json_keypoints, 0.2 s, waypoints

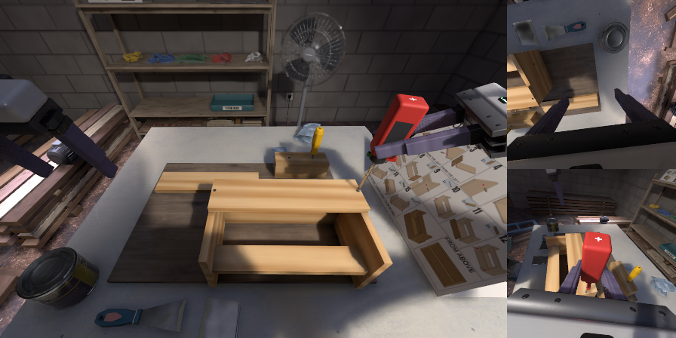R 454 -245 316, 29 79 -54, 94 -34 1, 42. L 409 326 290, 26 0 -96, 1 100 0, 112. Base. Head 0 43. Camera 150 1 531, 73 0 -68, 0 -100 0
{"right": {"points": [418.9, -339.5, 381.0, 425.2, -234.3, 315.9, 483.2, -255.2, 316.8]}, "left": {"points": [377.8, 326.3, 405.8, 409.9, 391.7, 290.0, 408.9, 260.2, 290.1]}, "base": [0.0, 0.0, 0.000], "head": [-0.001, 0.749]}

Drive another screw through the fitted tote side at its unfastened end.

{"right": {"points": [421.6, -336.5, 361.8, 431.8, -233.7, 295.5, 480.6, -251.7, 295.5]}, "left": {"points": [380.4, 325.4, 405.0, 412.1, 391.0, 289.2, 411.2, 259.5, 289.1]}, "base": [0.1, 0.0, 0.000], "head": [0.002, 0.749]}
